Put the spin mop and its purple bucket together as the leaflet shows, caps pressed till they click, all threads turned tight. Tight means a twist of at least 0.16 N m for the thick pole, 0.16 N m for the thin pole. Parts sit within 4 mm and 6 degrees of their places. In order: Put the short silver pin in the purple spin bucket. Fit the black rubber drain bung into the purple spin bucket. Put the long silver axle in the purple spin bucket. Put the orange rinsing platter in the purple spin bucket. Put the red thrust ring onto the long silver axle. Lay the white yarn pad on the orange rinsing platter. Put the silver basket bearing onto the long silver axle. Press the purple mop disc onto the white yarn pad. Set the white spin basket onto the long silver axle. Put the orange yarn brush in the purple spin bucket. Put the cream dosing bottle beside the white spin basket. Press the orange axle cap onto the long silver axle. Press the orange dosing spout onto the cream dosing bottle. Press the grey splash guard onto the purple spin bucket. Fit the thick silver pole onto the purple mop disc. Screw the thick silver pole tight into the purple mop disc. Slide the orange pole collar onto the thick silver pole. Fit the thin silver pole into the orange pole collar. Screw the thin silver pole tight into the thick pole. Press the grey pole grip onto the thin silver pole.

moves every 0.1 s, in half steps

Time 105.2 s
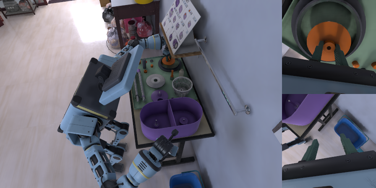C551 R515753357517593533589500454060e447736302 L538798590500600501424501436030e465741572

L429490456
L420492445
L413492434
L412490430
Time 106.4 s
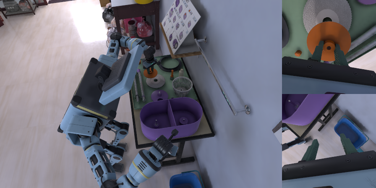C551 R515753357518593533589500454060e447736302 L496787540501600500424501435030e430729582

L505458397497500500500
L516456398495498497500
L527454402493496495500
L535452402492496494500
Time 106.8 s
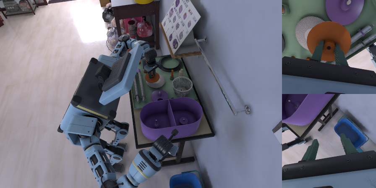C551 R515753357517593533589500454060e447736302 L500777518503600497425501434030e447734579

L541452406491496492500
L545452410491496492500
L547450413491496492500e592500448
L551448415492496494500e589492444
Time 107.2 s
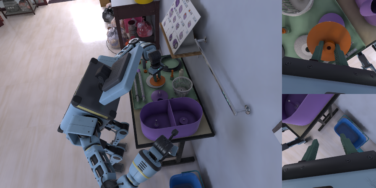C551 R515753357517593533589500454060e447736302 L510766498509599491427501432030e469736570

L551446415493498495500
L550446416495498497500
L548446418496498495500e573472425
L548444418e562452427
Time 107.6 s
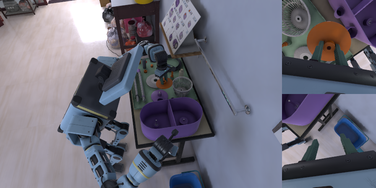C551 R515753357517593533589500454060e447736302 L521754480512599488428500431030e487733554

L550448416e553446426
L552462412499500498500e548450423
L555478410e543462414
L556492408500500500500
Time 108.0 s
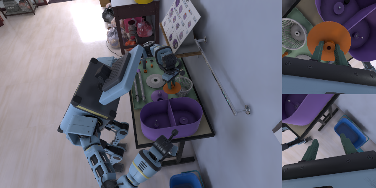C551 R515753357518593533589500454060e447736302 L533746461512599488428500430030e498722536

L557510410501502502500
L556530414503502503500
L552546419503502503500
L549564428505502503500
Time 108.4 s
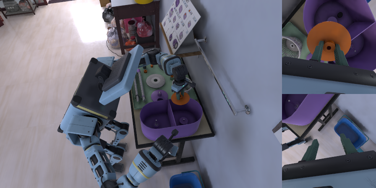C551 R515753357517593533589500454060e447736302 L544753442509599490427500431030e505722515

L542578438507504505500
L531592450507504505500
L524602464505504506500e506542448
L516608476508504509500e503542453
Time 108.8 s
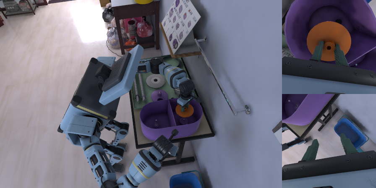C551 R515753357518593533589500454060e447736302 L551773432504600496426500433030e507729500

L511606485509504508500
L504602492507504505500
L500580497
L501542502
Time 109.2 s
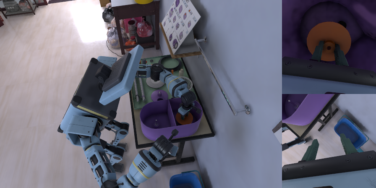C551 R515753357517593533589500454060e447736302 L552792430500600500424500435030e507739493

L501510502500500500500
L500500500
hold
L500502500
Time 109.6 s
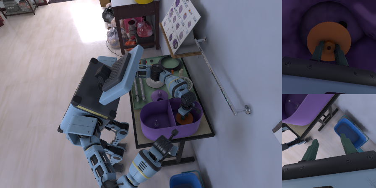C551 R515753357518593533589500454060e447736302 L552792430500600500424500435030e507740493

L498510501
L498516501
L498516501
L498514501
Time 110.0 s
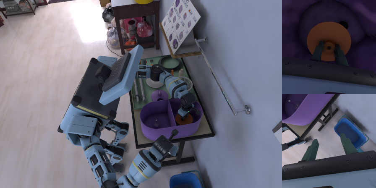C551 R515753357517593533589500454060e447736302 L552795431500600500424500435030e507742494

L498514501
L500512500
hold
hold
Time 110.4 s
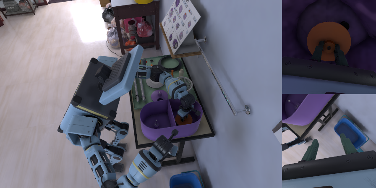C551 R515753357517593533589500454060e447736302 L552797431500600500424500435030e507743494

hold
L500506500
L500512500
L500516500
L500514500
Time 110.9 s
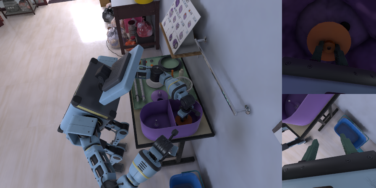C551 R515753357517593533589500454060e447736302 L552799431500600500424500435030e507744493

hold
L500502500
hold
hold
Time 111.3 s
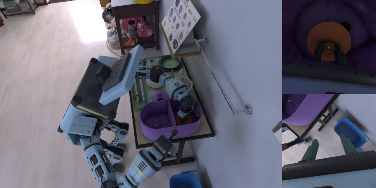C551 R515753357518593533589500454060e447736302 L552800431500600500424500435030e507745493

L500500500500500500514
hold
hold
hold
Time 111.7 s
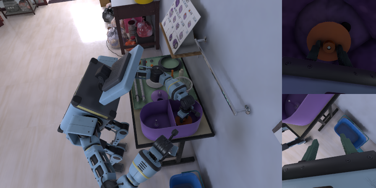C551 R515753357517593533589500454060e447736302 L552800431500600500424500435044e507745493

L498480501
L500446503e504466505
L496418508500500500510e506450510
L490404516
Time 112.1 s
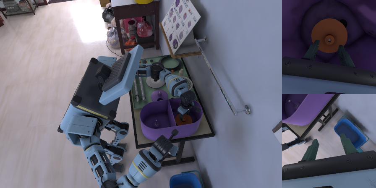C551 R515753357517593533589500454060e447736302 L551788432500600500424500435054e507738495

L483402527497502500500
L478406539496502498500
L471418553495500497500
L465428564495500497500
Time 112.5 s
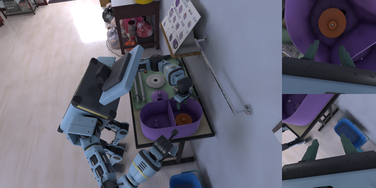C551 R515753357518593533589500454060e447736302 L545768441503600496424500435054e507730507

L460442573495502497500e482476594
L455454580495502497500
L452464585496500498500
L451474588496500498500
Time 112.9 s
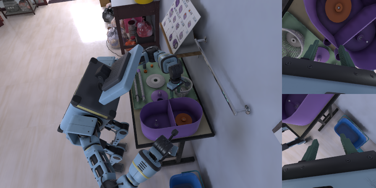C551 R515753357517593533589500454060e447736302 L535759459506600493423500436054e502727527

L451480591497502497500
L450486592499502498500
L452494592497500500500e444504589
L454500594497500500500e436506588
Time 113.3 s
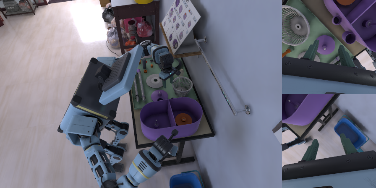C551 R515753357517593533589500454060e447736302 L525756479508599490423500436054e492728548

L455504596497500500500e427506585
L458508596
L458512596
L458514596500502500500
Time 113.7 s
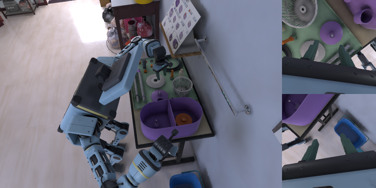C551 R515753357518593533589500454060e447736302 L515758500508599489423499437054e474730566

L461512596
L459512597
L459512597
L462512598
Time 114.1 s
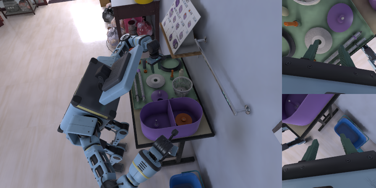C551 R515753357518593533589500454060e447736302 L506761521509599488422499437054e452731578

L463510599
L466508599504498502500
L467508601e417502513
L467506601503500503500e424504506
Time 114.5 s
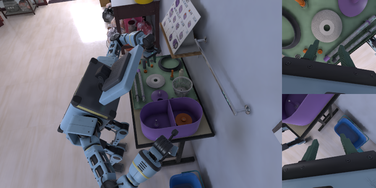C551 R515753357517593533589500454060e447736302 L499763543508599490423499437054e431731582

L470504601503500503500e432502503
L471504603505500503500e445500500
L473506604505500503500e453500497
L474508603505498503500e461500497
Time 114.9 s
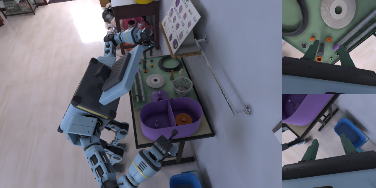C551 R515753357518593533589500454060e447736302 L493764565505600492423499437054e418731582

L474512603505498503500
L477520600505498503500
L480534598507498505500
L481550589508500506500
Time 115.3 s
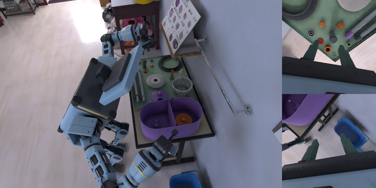C551 R515753357518593533589500454060e448736302 L487770587502600496423499436054e412730581

L485566578508500504500e492506499
L489580564507498502500
L493590548504498502500
L493598532
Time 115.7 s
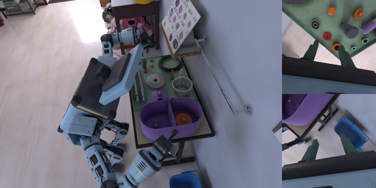C551 R515753357518593533589500454060e447736302 L485788600499600499424499435054e410731581

L497596518
L498592510e513510502
L500568506e506510500
L501530502502500499500
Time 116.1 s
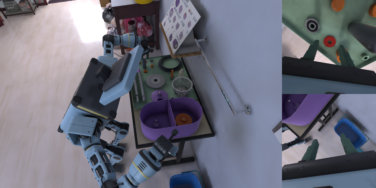C551 R515753357517593533589500454060e447736302 L484805602500600499424499435054e412732582

L502506499
hold
hold
L499516498
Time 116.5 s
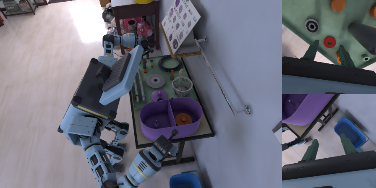C551 R515753357518593533589500454060e448736302 L485805602500600500424500435054e412732582

L497532497
L497530497
L499518498
hold
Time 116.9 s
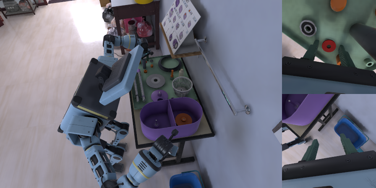C551 R515753357517593533589500454060e448736302 L484811601500600500424500435054e413732582

L500502500
L500500500500500500460
L500500500500500500460
L500500500500500500460
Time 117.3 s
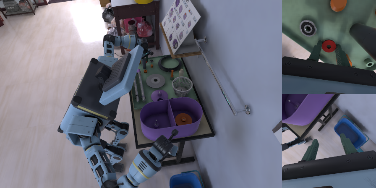C551 R515753357517593533589500454060e448736302 L484811601500600500424500435037e413732582

L500500500500500500463
hold
hold
L500464500
L500426497
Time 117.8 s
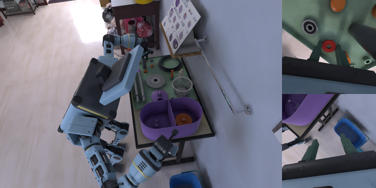C551 R515753357517593533589500454060e448736302 L484806601500600500424500435036e413732582

L501404492e479498497
L503398485e485500497
L505398472498502501500e497496500
L508404457496504501500e503496500
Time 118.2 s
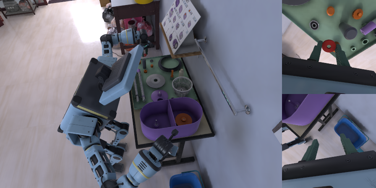C551 R515752357518593533589500454060e447736302 L485784597500600500423500436036e409731581

L512416437494506500500e506496500
L514432420493506501500e513502502
L518450406493506501500
L523466400494504500500
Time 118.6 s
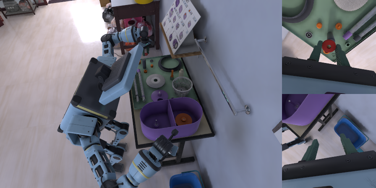C551 R515753357518593533589500454060e447736302 L488770579501600495421498439036e412731582

L525480396494504500500
L526484392493504498500
L525488393494504500500
L526490394494504500500e559508502
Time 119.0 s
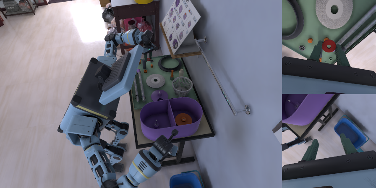C551 R515753357517593533589500454060e447736302 L494767556501600492419496442036e420730582

L526490394
L525490393496502501500
L520492394496502501500
L518490394497502500500
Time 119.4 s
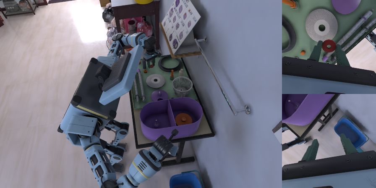C551 R515753357517593533589500454060e447736302 L499764533501600490418495443036e436731582

L516490392
L515490393
L509488393
Re500502500 L506486393e593494461
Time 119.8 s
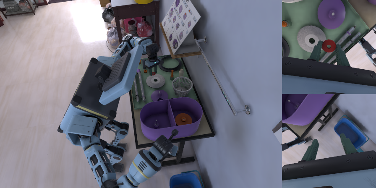C551 R515753357517593533589500454060e447736302 L501762509501600490418495443036e456731576

L502486394e592488454
L499486393500498500500
L499488393
L496490393501498502500
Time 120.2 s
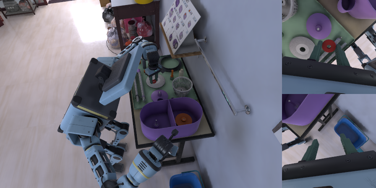C551 R515753357518593533589500454060e448736302 L501759486501600491418496442036e477729563

L494492393503498500500
L494496393503496500500e576480410
L495502395503496500500e566478405
L495506395503496500500
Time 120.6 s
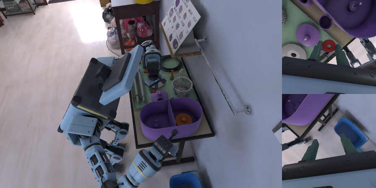C551 R515753357517593533589500454060e448736302 L500759463501600494420497440036e494725543

L495516395504496502500
L497526398504494502500
L500540403504494502500
L504552408506494500500
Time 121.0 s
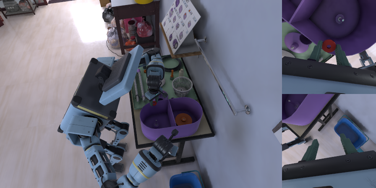C551 R515753357517593533589500454060e448736302 L500765441500600499423499436036e504725520

L509564417
L511572426500498500500e510526428
L509570443e506530448
L509560458
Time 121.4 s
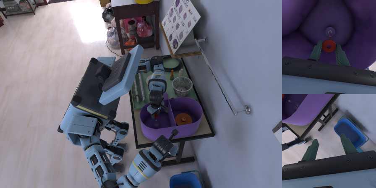C551 R515753357517593533589500454060e448736302 L502780426499600500424500435036e507731503

L506536479
L503512495
hold
hold
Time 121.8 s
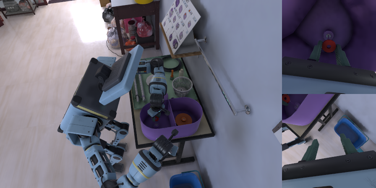C551 R515753357518593533589500454060e448736302 L502783424500600499424499435036e508734501

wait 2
L500506500502500499500
L501514502502500496500
L501518502
L498516501500500497500
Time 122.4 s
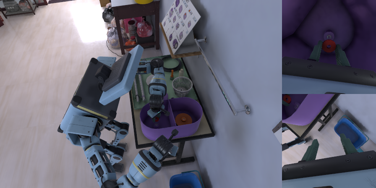C551 R515753357518593533589500454060e448736302 L502785424501600500424501435036e508735501

L498514501
L500514500
hold
L500504500
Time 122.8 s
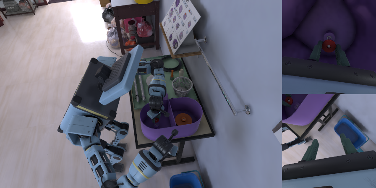C551 R515753357517593533589500454060e448736302 L502788424502600500424502435036e508736501

hold
hold
L500520500
L500540500
L500548500
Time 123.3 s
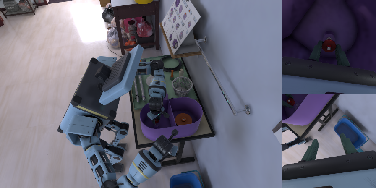C551 R515753357518593533589500454060e448736302 L502792424502600500424502435036e507739501

L500546500
L500538500
L497528500e499508498
L500514500
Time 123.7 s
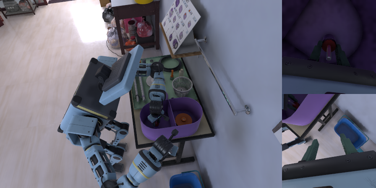C551 R515753357518593533589500454060e448736302 L502801424502600500424502435036e507743501

L500504500
hold
hold
L500500500500500500514
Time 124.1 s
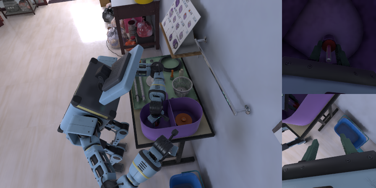C551 R515753357517593533589500454060e447736302 L502801424502600500424502435036e507743501

hold
hold
hold
L500478500
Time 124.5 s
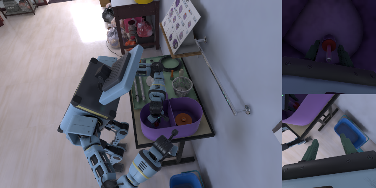C551 R515753357517593533589500454060e447736302 L502801424502600500424502435050e507743501

L500442500
L501414504
L501400510
L503400526501502502460e499442524
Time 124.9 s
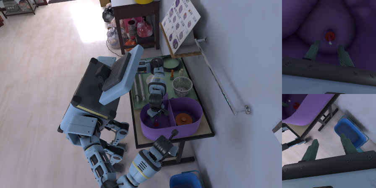C551 R515753357518593533589500454060e447736302 L502782426502600500424502436050e507735502

L507408549501504502460
L507420570501504502460
L508432584503504500465
L510450593504506502500
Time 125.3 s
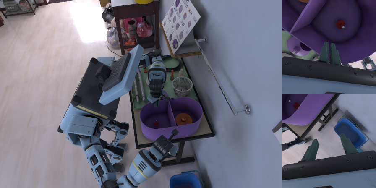C551 R515753357518593533589500454060e448736302 L504765442502600501422502438000e506725515

L511466600
L509484607501502502500e466498599
L508502609501502502500e459506600
L506520607e452516598
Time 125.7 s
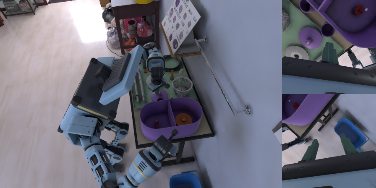C551 R515753357518593533589500454060e448736302 L506763465501600502420502440000e498725536

L504534604501502502500
L503540602
L503542600
L502544598
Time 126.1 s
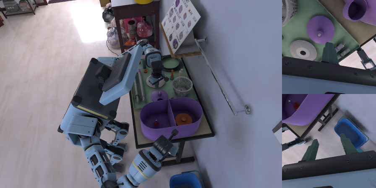C551 R515753357518593533589500454060e448736302 L506772487500600502420501440000e485731556

L499548598500498500500
L500550597500496500500
L499552595
L499554595500496500500
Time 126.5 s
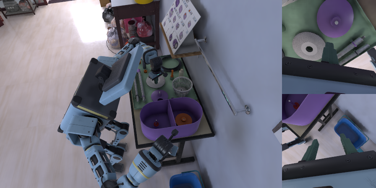C551 R515753357518593533589500454060e448736302 L506783508500600501421500439000e467736571

L501556594500494500500
L502556592500494500500
L501558591499496498500
L500556584499496498500
